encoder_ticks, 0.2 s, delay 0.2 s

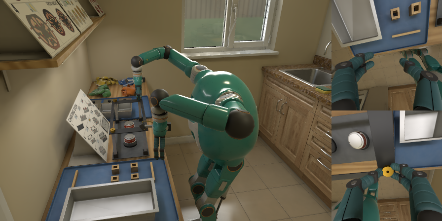R joints 103 85 -81 112 -73 87 -39, 420 -294 184, 1 0 -100, -4 -100 0, 15, tips 0 -16 145, 12 16 146, -12 16 146. L joints 86 98 -60 121 -72 93 -58, 360 342 199, 1 1 -100, -25 -97 -1, 57, tips 0 38 145, 12 -37 147, -12 -37 147. Torso joints 474. Base. Camera 456 1148 775, -13 -89 -43, -99 15 -1
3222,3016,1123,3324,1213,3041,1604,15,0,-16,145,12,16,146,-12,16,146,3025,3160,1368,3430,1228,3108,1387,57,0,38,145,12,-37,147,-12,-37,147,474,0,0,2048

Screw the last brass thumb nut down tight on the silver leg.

3242,3016,1103,3321,1218,3032,2188,0,0,12,129,12,-5,137,-12,-8,135,3026,3162,1369,3431,1229,3109,1386,58,0,38,145,12,-38,147,-12,-37,147,473,0,0,2048
